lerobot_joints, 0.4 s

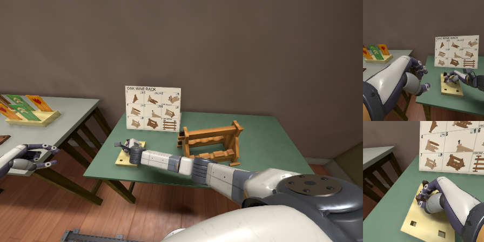R joints 37 -1 -60 63 -13 -45 116, 651 123 841, 33 61 -72, 88 -47 0, 4, tips 15 36 124, 24 55 126, 7 56 125, -9 40 63, -21 39 57. L joints 5 45 15 114 73 -64 17, 527 319 1082, 22 -57 -79, -96 0 -26, 26, tips 15 -26 124, 23 -67 126, 6 -68 125, -10 -40 66, -21 -39 60. Torso joints 777. Base. Head -23 44. Camera 126 -32 1493, 66 -28 -69, -39 -92 0
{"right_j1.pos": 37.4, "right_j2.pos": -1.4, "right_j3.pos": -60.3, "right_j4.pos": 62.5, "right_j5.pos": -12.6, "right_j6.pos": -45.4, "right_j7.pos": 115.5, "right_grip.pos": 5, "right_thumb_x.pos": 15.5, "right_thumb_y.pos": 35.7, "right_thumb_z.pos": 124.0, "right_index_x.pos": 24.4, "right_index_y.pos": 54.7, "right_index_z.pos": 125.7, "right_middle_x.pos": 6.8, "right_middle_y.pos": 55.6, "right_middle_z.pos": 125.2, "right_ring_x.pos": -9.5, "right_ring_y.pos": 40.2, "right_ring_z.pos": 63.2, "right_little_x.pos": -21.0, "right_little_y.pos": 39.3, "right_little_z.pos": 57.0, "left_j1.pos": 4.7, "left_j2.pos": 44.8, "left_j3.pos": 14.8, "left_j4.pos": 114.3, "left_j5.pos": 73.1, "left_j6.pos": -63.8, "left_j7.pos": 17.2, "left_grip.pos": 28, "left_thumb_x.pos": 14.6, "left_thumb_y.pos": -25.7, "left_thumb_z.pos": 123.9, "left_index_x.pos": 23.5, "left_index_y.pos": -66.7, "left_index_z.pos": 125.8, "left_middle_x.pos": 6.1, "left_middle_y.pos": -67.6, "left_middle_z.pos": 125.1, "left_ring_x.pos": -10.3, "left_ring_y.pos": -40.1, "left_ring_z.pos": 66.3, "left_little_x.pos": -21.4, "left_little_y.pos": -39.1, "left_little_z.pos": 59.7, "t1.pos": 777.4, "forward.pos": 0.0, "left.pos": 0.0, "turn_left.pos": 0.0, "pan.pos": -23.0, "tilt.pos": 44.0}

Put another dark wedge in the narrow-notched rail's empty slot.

{"right_j1.pos": 38.1, "right_j2.pos": -0.1, "right_j3.pos": -59.4, "right_j4.pos": 68.2, "right_j5.pos": -9.9, "right_j6.pos": -49.9, "right_j7.pos": 112.5, "right_grip.pos": 0, "right_thumb_x.pos": 17.3, "right_thumb_y.pos": 55.5, "right_thumb_z.pos": 116.4, "right_index_x.pos": 22.0, "right_index_y.pos": 44.8, "right_index_z.pos": 121.7, "right_middle_x.pos": 6.0, "right_middle_y.pos": 46.7, "right_middle_z.pos": 120.4, "right_ring_x.pos": -9.5, "right_ring_y.pos": 40.2, "right_ring_z.pos": 58.4, "right_little_x.pos": -20.8, "right_little_y.pos": 40.1, "right_little_z.pos": 53.3, "left_j1.pos": 4.7, "left_j2.pos": 44.8, "left_j3.pos": 14.8, "left_j4.pos": 114.4, "left_j5.pos": 73.0, "left_j6.pos": -63.8, "left_j7.pos": 17.3, "left_grip.pos": 28, "left_thumb_x.pos": 14.5, "left_thumb_y.pos": -25.7, "left_thumb_z.pos": 123.9, "left_index_x.pos": 23.5, "left_index_y.pos": -66.8, "left_index_z.pos": 125.8, "left_middle_x.pos": 6.2, "left_middle_y.pos": -67.6, "left_middle_z.pos": 125.0, "left_ring_x.pos": -10.2, "left_ring_y.pos": -40.2, "left_ring_z.pos": 66.7, "left_little_x.pos": -21.2, "left_little_y.pos": -38.6, "left_little_z.pos": 60.4, "t1.pos": 777.4, "forward.pos": 0.0, "left.pos": 0.0, "turn_left.pos": 0.0, "pan.pos": -22.8, "tilt.pos": 44.0}
